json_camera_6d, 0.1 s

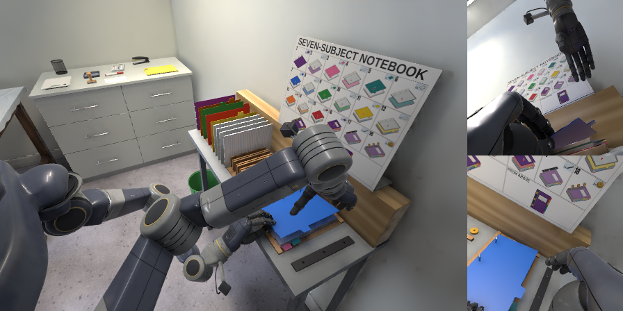R 188 113 540, -17 70 69, 90 -18 41, 96, tips 15 -12 123, 21 106 124, 4 106 125, -13 107 122, -28 104 102. L 106 196 668, 92 -9 39, -7 92 39, 0, tips 14 -40 124, 20 -52 125, 4 -53 125, -13 -52 122, -27 -50 109. Base. Camera 594, -1 -80 -60
{"right": {"position": [0.188, 0.113, 0.540], "rotation": [-0.411, -0.687, 0.599, 0.896, -0.182, 0.405], "gripper": 0.096, "thumb": [0.015, -0.012, 0.123], "index": [0.021, 0.106, 0.124], "middle": [0.004, 0.106, 0.125], "ring": [-0.013, 0.107, 0.122], "little": [-0.028, 0.104, 0.102]}, "left": {"position": [0.106, 0.196, 0.668], "rotation": [0.391, 0.382, -0.837, -0.071, 0.920, 0.386], "gripper": 0.000, "thumb": [0.014, -0.040, 0.124], "index": [0.020, -0.052, 0.125], "middle": [0.004, -0.053, 0.125], "ring": [-0.013, -0.052, 0.122], "little": [-0.027, -0.050, 0.109]}, "base": [0.000, 0.000, 0.000]}

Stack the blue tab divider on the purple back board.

{"right": {"position": [0.188, 0.113, 0.541], "rotation": [-0.411, -0.687, 0.600, 0.896, -0.182, 0.405], "gripper": 0.096, "thumb": [0.015, -0.012, 0.123], "index": [0.021, 0.106, 0.124], "middle": [0.004, 0.106, 0.125], "ring": [-0.013, 0.107, 0.122], "little": [-0.028, 0.104, 0.102]}, "left": {"position": [0.106, 0.196, 0.668], "rotation": [0.392, 0.382, -0.837, -0.067, 0.919, 0.388], "gripper": 0.000, "thumb": [0.013, -0.050, 0.121], "index": [0.020, -0.047, 0.123], "middle": [0.004, -0.052, 0.125], "ring": [-0.012, -0.049, 0.121], "little": [-0.027, -0.051, 0.109]}, "base": [0.000, 0.000, 0.000]}
